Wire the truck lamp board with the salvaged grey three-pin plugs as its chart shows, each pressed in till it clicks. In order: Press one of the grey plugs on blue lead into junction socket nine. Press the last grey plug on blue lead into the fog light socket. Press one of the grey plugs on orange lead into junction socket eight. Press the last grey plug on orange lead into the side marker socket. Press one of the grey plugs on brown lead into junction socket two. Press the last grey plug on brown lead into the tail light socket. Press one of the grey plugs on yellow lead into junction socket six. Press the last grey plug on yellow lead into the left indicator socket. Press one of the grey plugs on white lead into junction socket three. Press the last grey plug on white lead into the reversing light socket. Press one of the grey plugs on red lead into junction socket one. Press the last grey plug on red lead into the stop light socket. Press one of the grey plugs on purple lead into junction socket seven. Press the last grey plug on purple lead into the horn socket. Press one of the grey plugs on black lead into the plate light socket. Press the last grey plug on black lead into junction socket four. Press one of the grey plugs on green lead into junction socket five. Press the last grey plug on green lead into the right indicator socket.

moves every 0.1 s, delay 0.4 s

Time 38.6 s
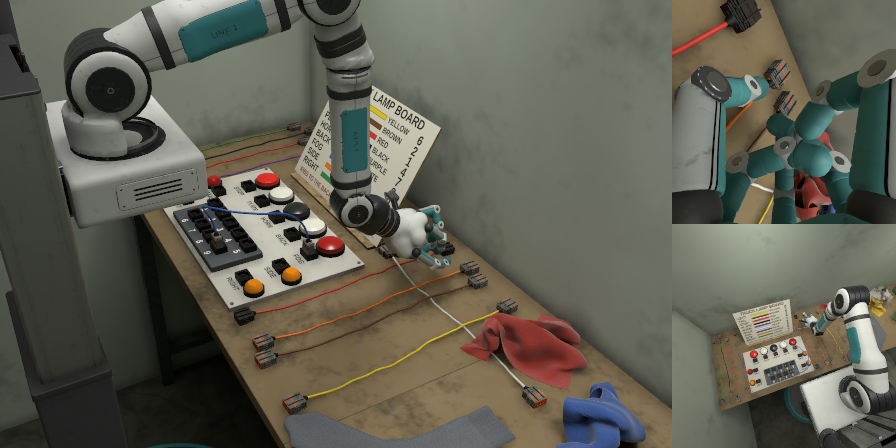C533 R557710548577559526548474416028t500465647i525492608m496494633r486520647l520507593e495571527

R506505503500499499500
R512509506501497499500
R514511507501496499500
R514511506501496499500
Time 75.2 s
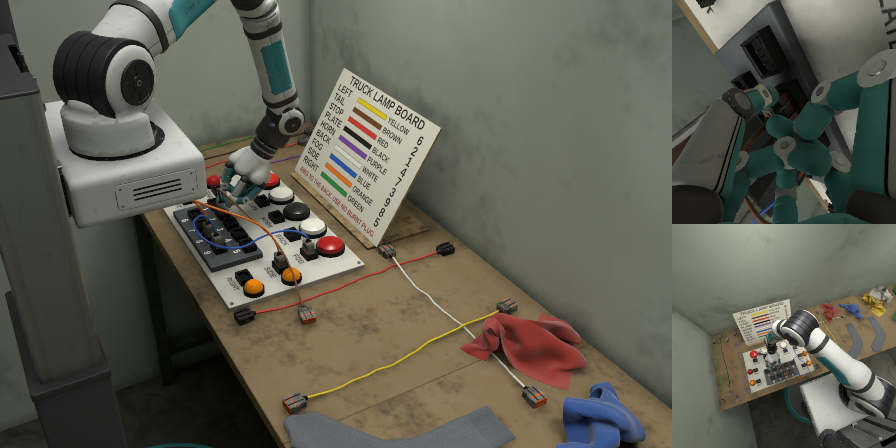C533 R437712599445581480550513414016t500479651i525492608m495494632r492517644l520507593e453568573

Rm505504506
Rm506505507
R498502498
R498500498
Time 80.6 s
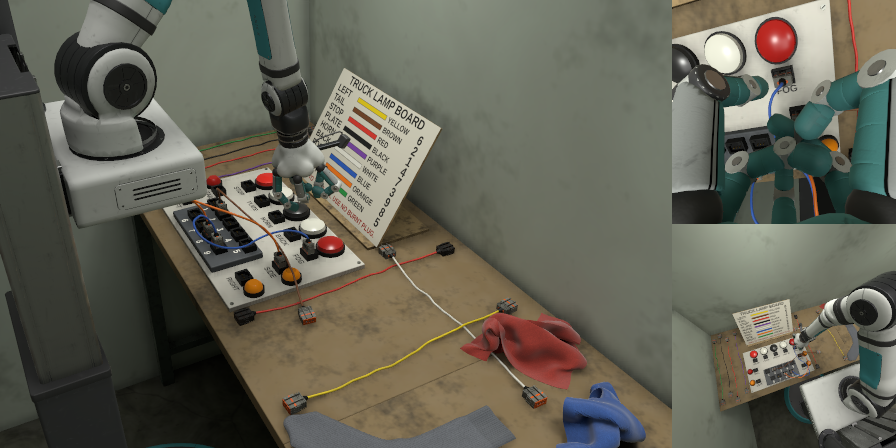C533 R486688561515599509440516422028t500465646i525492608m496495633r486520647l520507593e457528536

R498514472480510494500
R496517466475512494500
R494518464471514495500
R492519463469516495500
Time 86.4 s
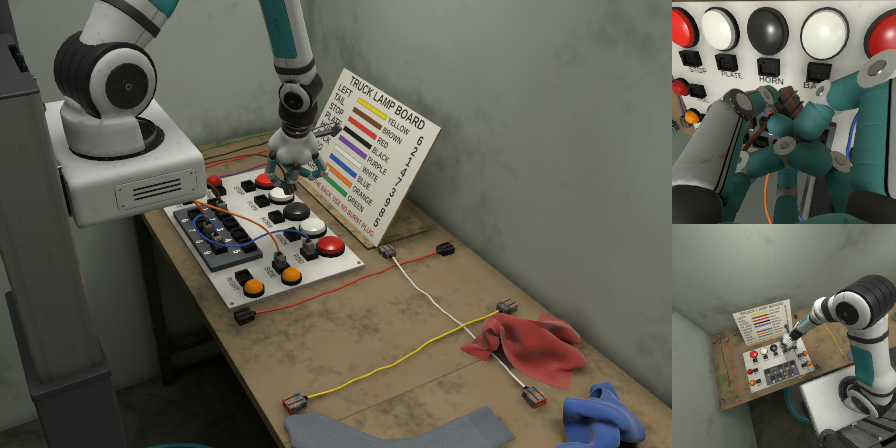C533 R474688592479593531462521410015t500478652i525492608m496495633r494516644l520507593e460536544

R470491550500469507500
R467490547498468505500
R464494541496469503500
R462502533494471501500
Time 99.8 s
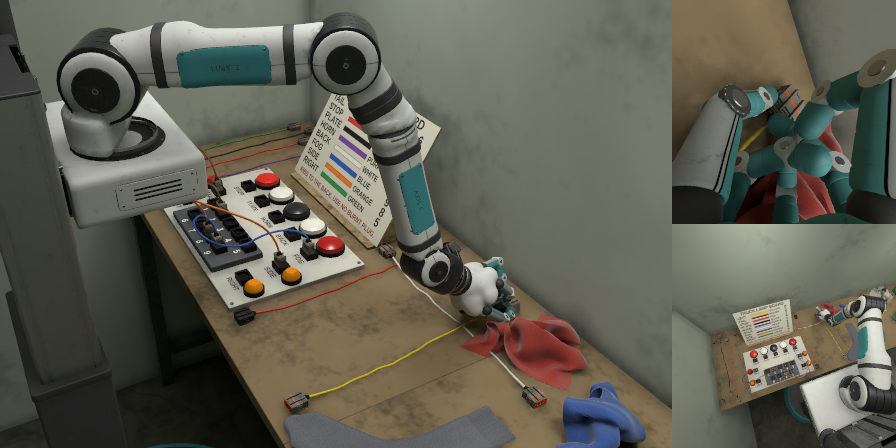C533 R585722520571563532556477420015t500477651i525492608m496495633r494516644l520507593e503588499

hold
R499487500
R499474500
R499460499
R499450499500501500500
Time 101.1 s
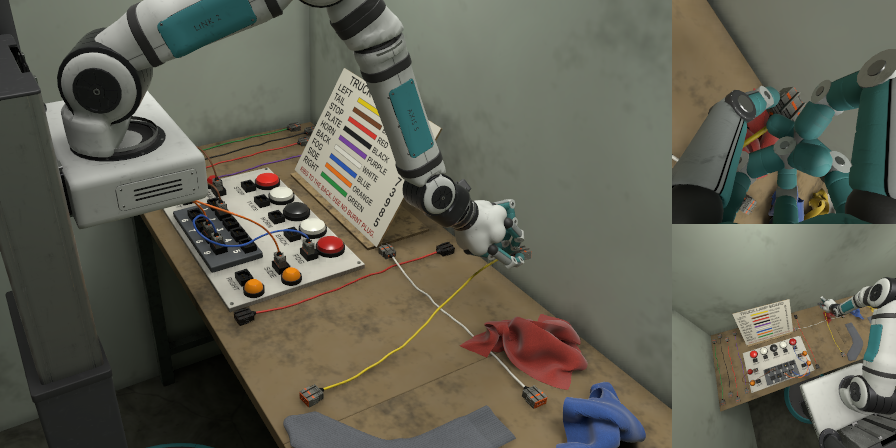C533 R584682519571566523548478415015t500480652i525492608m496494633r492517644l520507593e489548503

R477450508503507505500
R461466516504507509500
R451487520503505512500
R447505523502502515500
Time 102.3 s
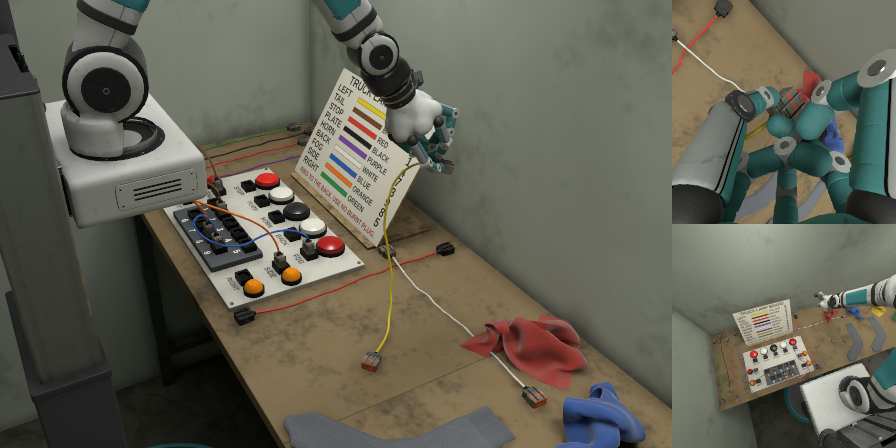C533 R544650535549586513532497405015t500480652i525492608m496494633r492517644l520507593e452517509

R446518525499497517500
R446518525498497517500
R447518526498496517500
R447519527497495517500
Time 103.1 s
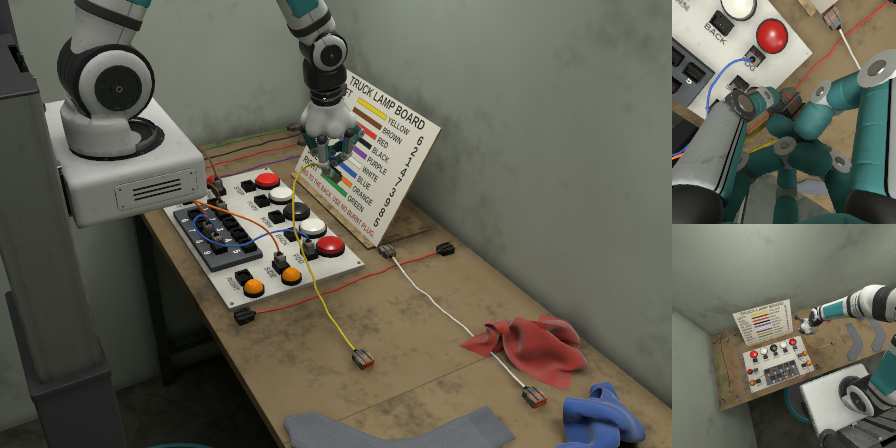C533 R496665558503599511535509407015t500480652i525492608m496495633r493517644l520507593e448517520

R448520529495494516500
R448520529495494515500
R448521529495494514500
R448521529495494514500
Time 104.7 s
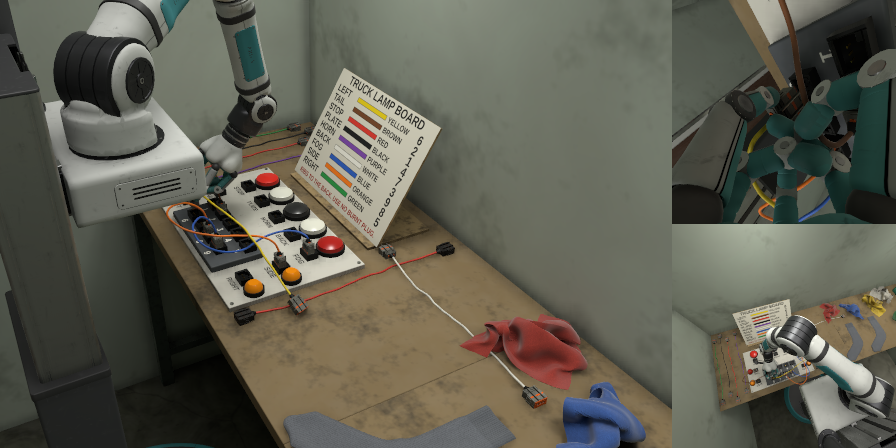C533 R421705598442579479552516416015t500480651i525492608m496495633r493517644l520507593e444561574

R502505499499501503500
R501506499
R500505499500500501500
R499504499
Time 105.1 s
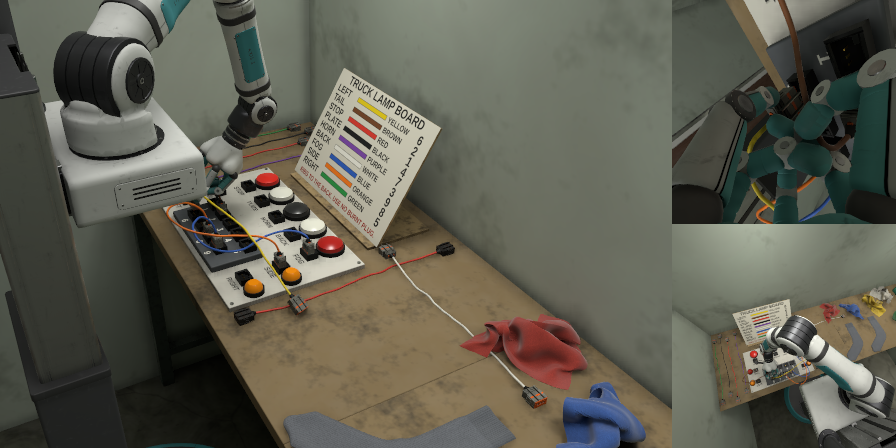C533 R422705599442579479552516416015t500480651i525492608m496495633r493517644l520507593e444562574

R500504499
R499503499502500496500
R499502498504500494500
R499502497506500497500
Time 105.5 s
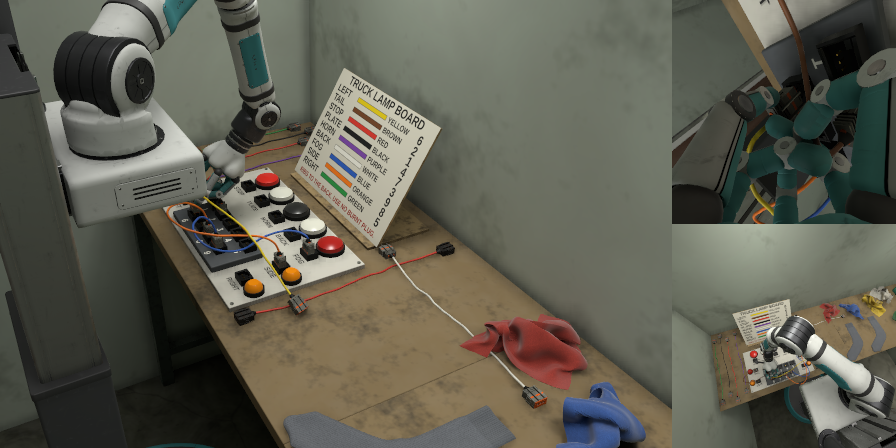C533 R422708599440577479551517416016t500480651i525491608m495494632r493517644l520507593e445565575

R500504497505500500500
R499505499498500498500
R498507501493500496500
R498508499500500500500
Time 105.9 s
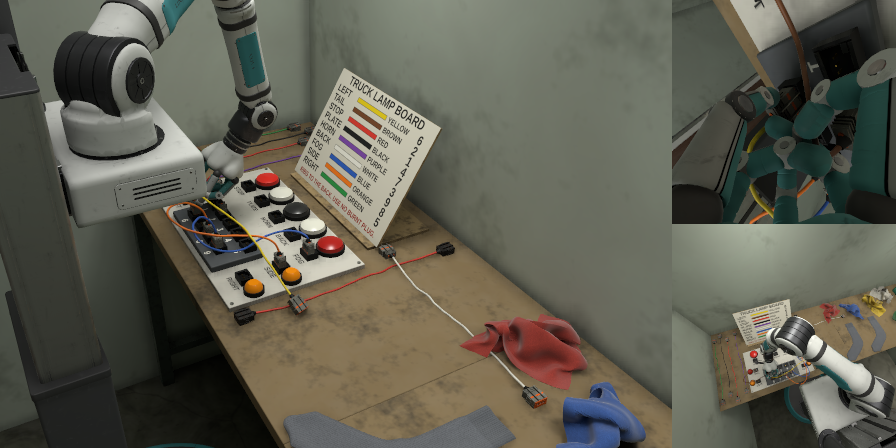C533 R422709599444580481552516416016t500480651i525491608m494495632r492517644l520507593e444563575

R500509496507500504500
R499510498501501500500
R497510500492501496500
R498511498499500499500
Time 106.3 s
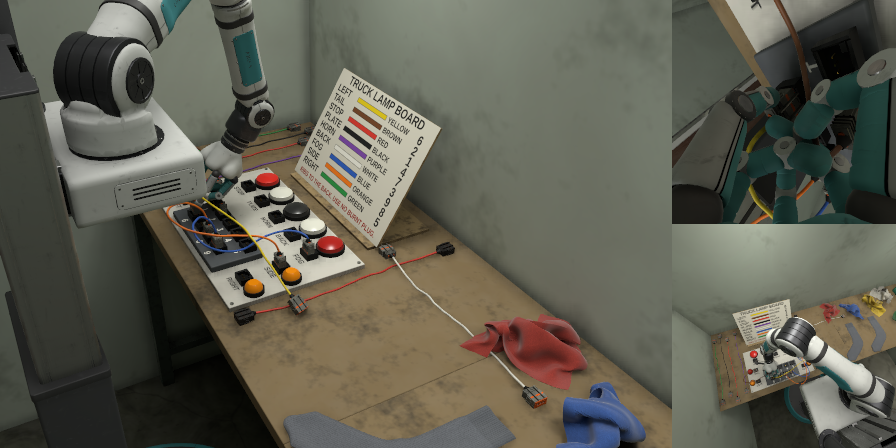C533 R422709599446582480553514416016t500480651i525491608m494495632r491518644l520507593e443563576

R500511496508500504500
R499510497502501501500m505500503
R497510500492501495500m507501505
R496510499495501497500m508501505
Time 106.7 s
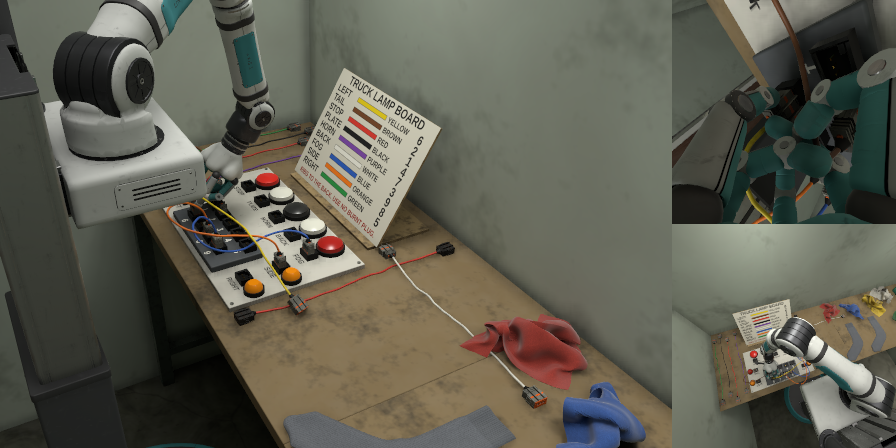C533 R422710599446582479552514416016t500480651i525491608m494495632r490518644l520506592e443564576

R498510497502501502500m511502507
Rm514502508
R498510497501500501500m515502509
hold
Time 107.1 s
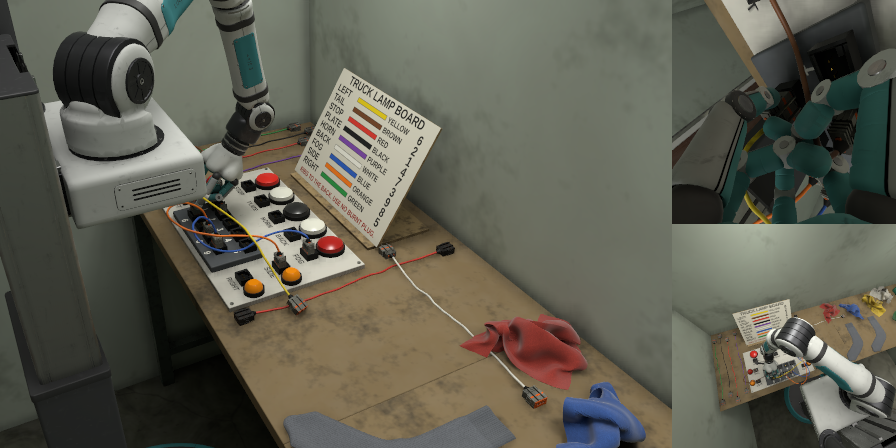C533 R422710599447582479553513416017t500480651i525491608m493494631r489518644l520506592e443564576

R498510498
R498509498m501504504
R498504498m502506506
R498499498m503508507
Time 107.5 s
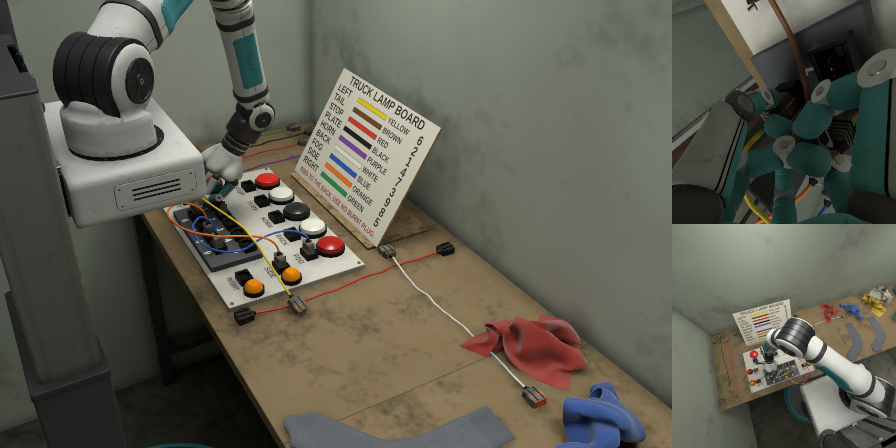C533 R422710599445582481552516416017t500480651i525491608m495492631r489517644l520506592e444564576

R498499498m505510508
Rm506510509
Rm507510509
hold
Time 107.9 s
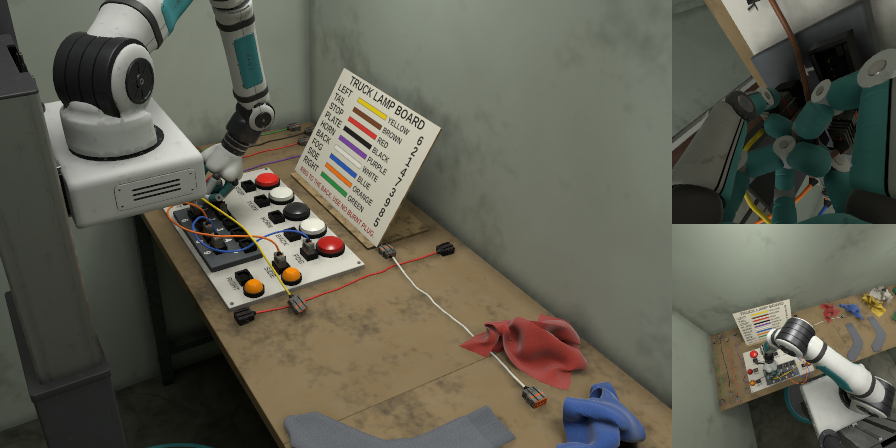C533 R422710599445582482552516416017t500481651i525491608m495493632r489518644l520506592e444564576

Rt500509495m501500501r504490495
Rt500489499m502499501r497503500
Rt500488499m503499502r496505500
Rt500487499m505500503r496505500
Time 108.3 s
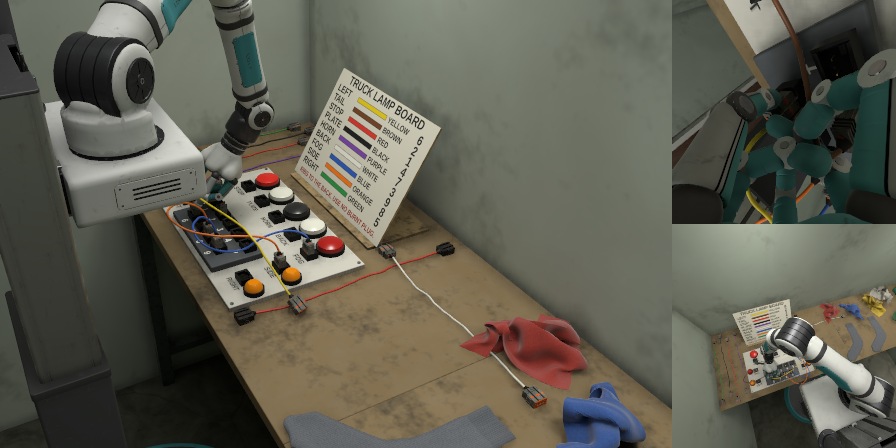C533 R422710599445582481552516416016t500481651i525492608m495495633r489519645l520506592e443563575

Rt500487499r498503500l500500501
Rt500488498m501500500r501498500
Rt500495499m500500499r502496501
Rm499500499
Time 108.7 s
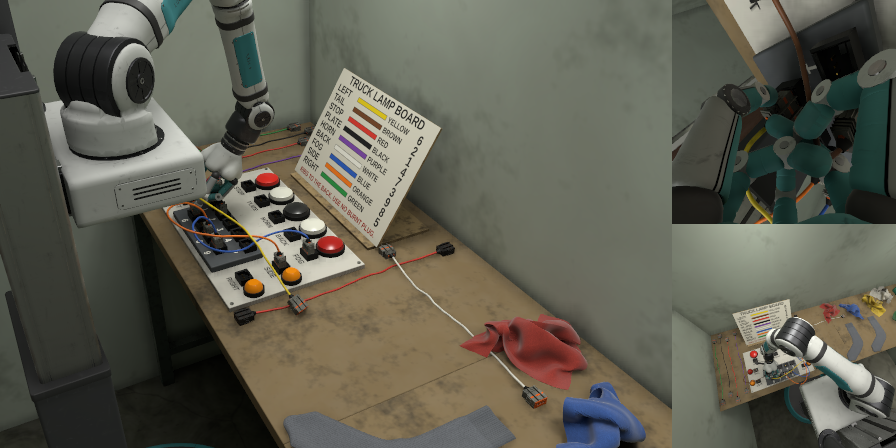C533 R422710599445582481552516416023t500474650i525492608m495494633r488521645l520506592e443563575

Rr502496500
hold
Rr500499500
Rr500500499
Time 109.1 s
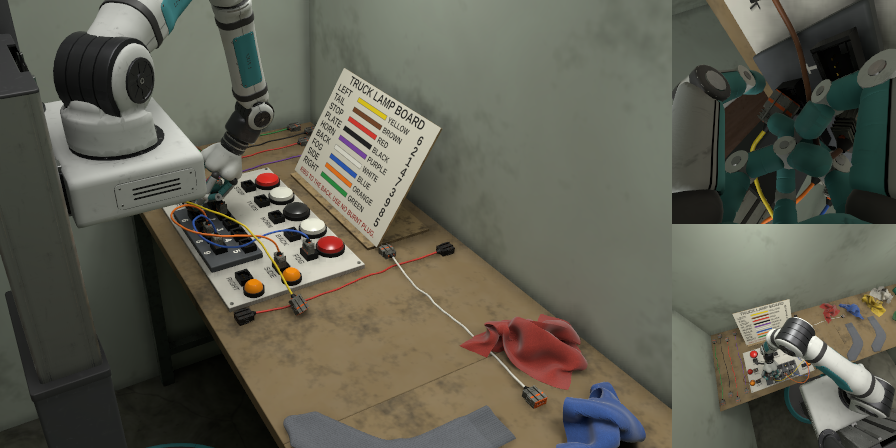C533 R422710599445582482552516416032t500460648i525492608m496495634r487522645l520506592e443563575

Rr499500499
hold
R500498497500502500500r499500500
R500495496498505499500
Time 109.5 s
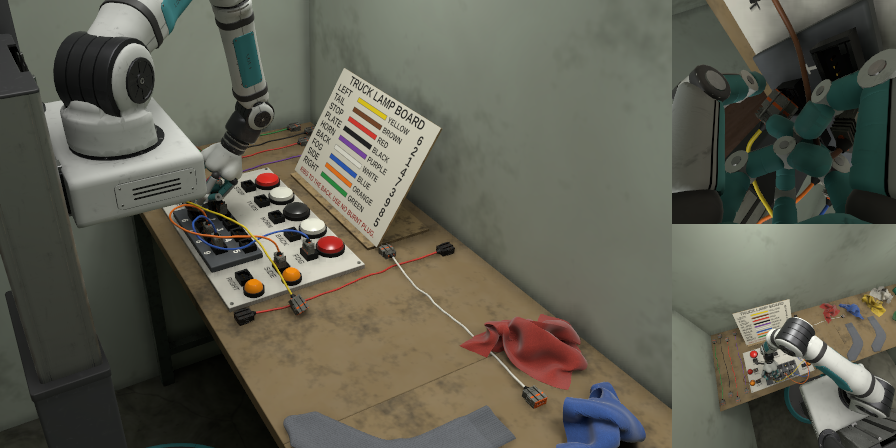C533 R422710599445582482552516416030t500461648i525492608m495495633r488519646l520506592e443563575

R500495496498505499500
R500497498
Rt500503500r500500501
Rt500505499r500499501
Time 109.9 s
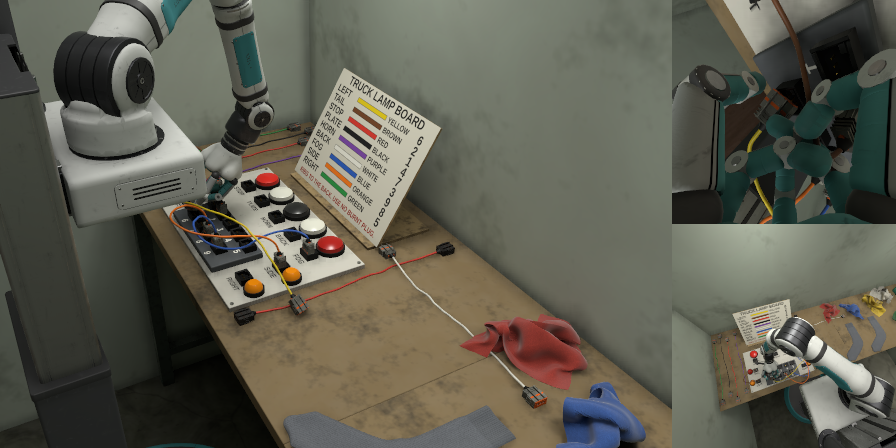C533 R422709598445582482551516415030t500461648i525492608m495495633r488519645l520506592e444563575

Rt500506499
Rt500505499r500499501
R500499498t500503499
R500499497
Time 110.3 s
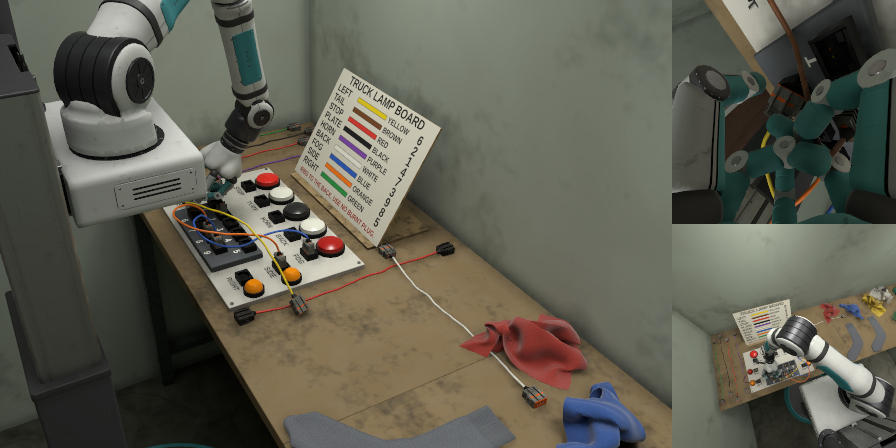C533 R422708598445582483547514413030t500462648i525491608m495494633r487520645l520506593e444561574

hold
hold
R500499499t500505500r502496500
Rt500511502r506490497
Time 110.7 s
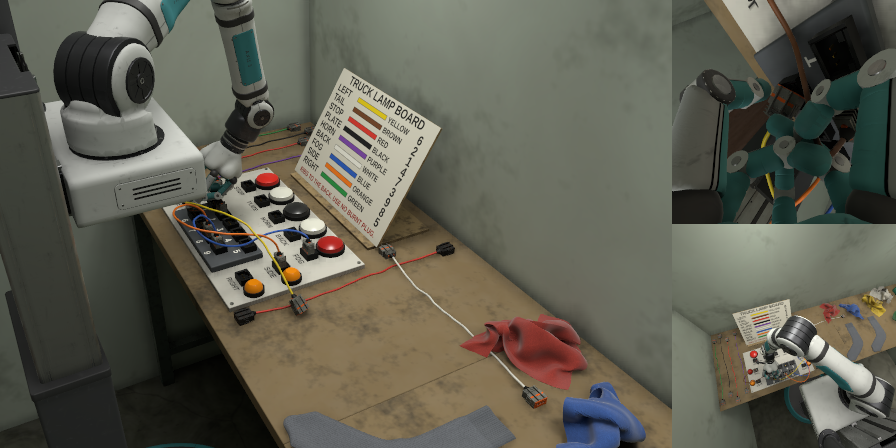C533 R422708598445582483547514413025t500468647i525491608m495494633r487519647l520506593e444561574

Rt500514500r509486491
Rt500517497r509486491
Rt500521492r510487490
Rt500522490m501500501r509488490
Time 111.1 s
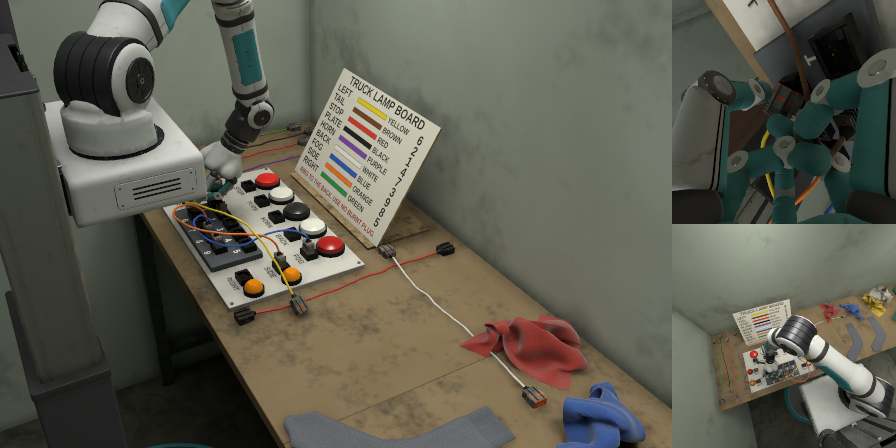C533 R422708598445582483547514413022t500472647i525491608m495494633r488517647l520506593e444561574

Rt500524488
Rt500528481
Rt500527481
Rt500526482r507481487
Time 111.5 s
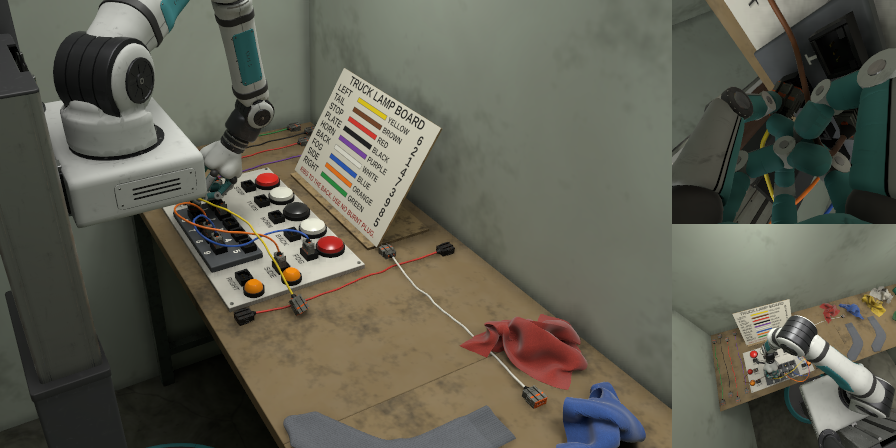C533 R422708598445582483547514413009t500484648i525491608m495494633r493512644l520506593e444561574

Rt500522484m502499500r509480486
hold
hold
Rt500507494r500497496
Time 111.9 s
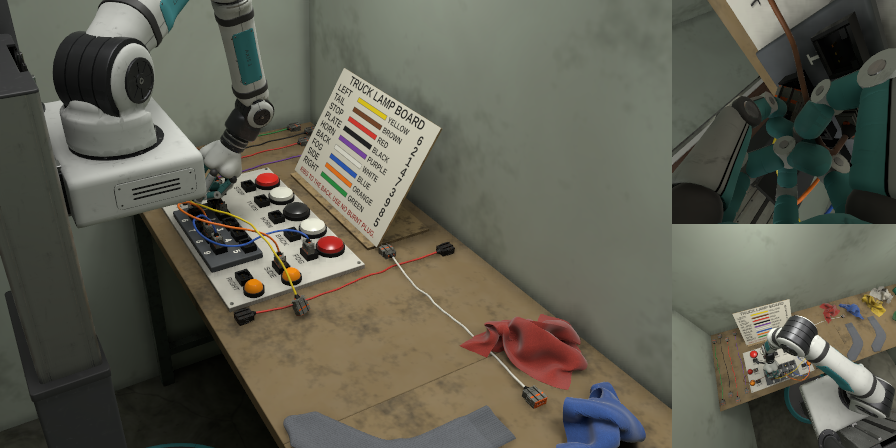C533 R422707598445582483547514413007t500490646i525491608m494496633r494516645l520506593e444561574

Rt500486503r493505500
Rr490503500
Rt500486502r490505501
Rt500486501r495503502
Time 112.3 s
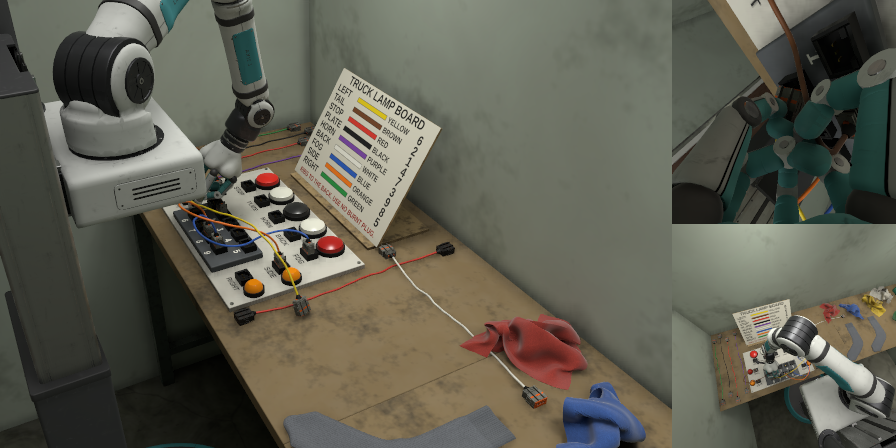C533 R422707598445582483547514413007t500491646i525491608m494496633r494517645l520506593e444561574

Rt500486500r500501502
Rt500488500
Rt500495498r502498501
Rt500500498
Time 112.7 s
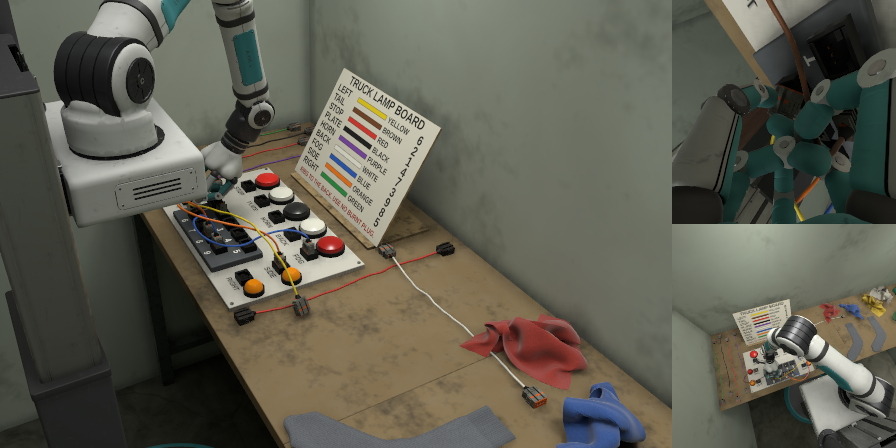C533 R422708598445582483547514413021t500476648i525491608m496494633r485520644l520506593e444561574

Rt500503497
Rt500505497
Rt500505497
R500498499t500503499
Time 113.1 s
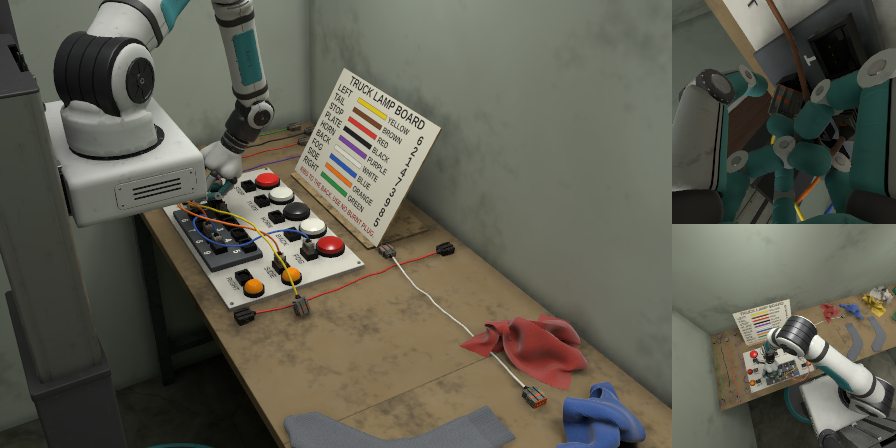C533 R422708598445582483547514413030t500464648i525491608m496494633r485520647l520506593e444561574

R503490500t500501500
R506480502500500499500t500498501
R507471503500497498500t500497502
R505467503499493496500t500496502
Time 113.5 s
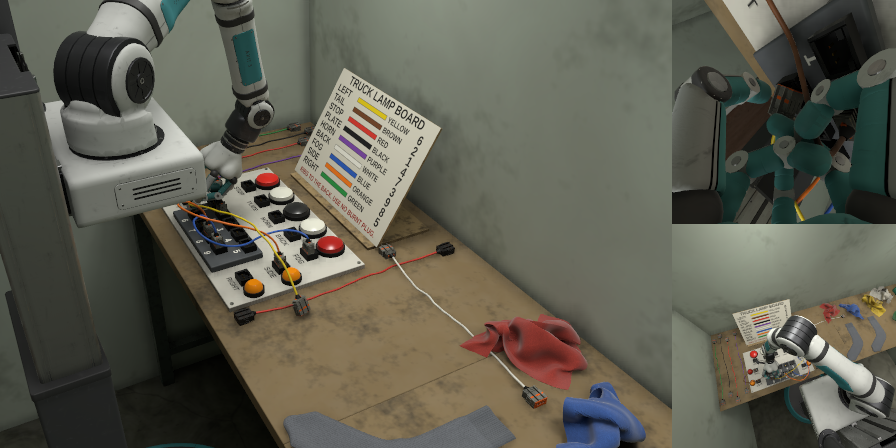C533 R422708598445582483547514413025t500469644i525491608m496494633r486520647l520506593e444561574

R500476503499484488500
R495488501500474481500
R491494500501470478500
R489496498502469478500
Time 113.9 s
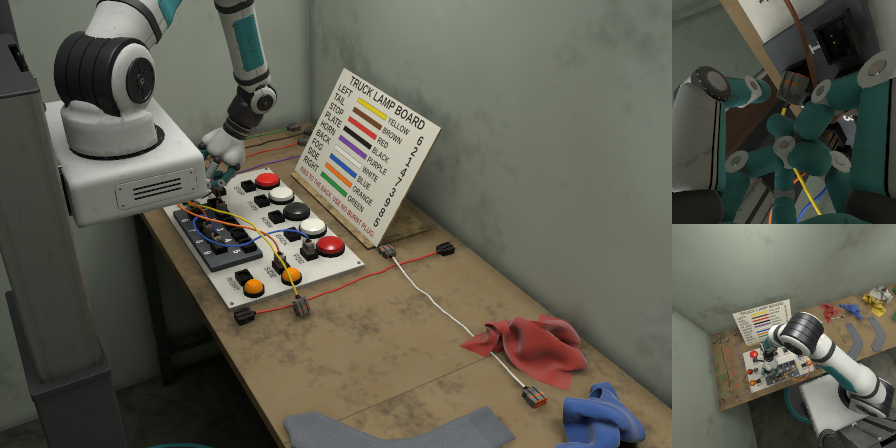C533 R425699599448583481550512414027t500467646i525492608m496494633r486520647l520506593e443555571

R489497497504468479500
R488498496505468480500
R488498495506467482500
R488499494507467484500
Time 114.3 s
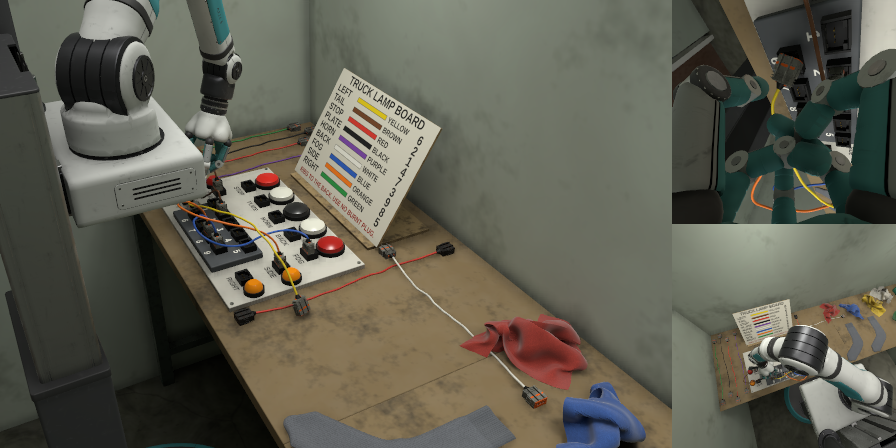C533 R423694599488594468583491444028t500465646i525492608m496494633r486520647l520506593e424545570

R489500493507468487500
R490500493507468490500
R491500493506470494500
R492501493505473498500
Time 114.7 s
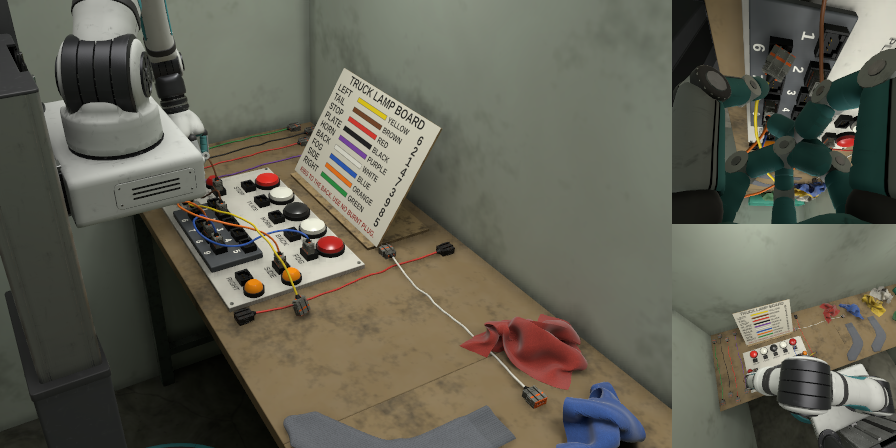C533 R420693598524595478594472482028t500465646i525492608m496494633r486520647l520506593e411542568

R494501493505476500500
R494501494504479502500
R495501495503482504500
R498500497501490503500
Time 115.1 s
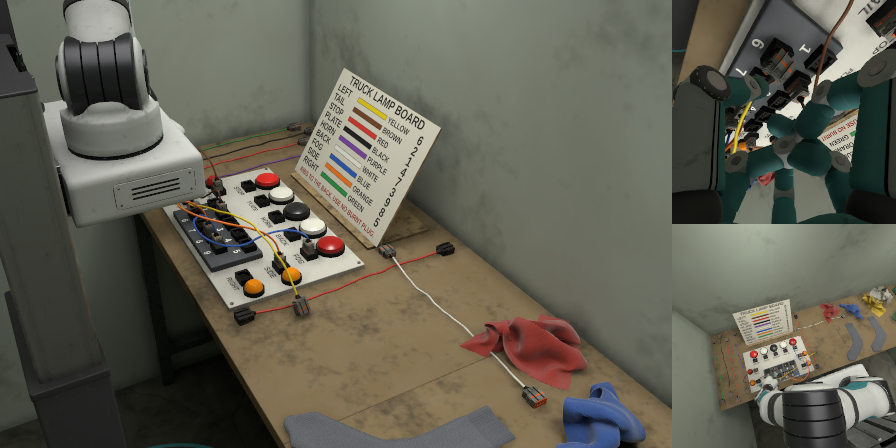C533 R416694596540592502589460522028t500465646i525492608m496494633r486520647l520506593e399539564

hold
hold
hold
hold
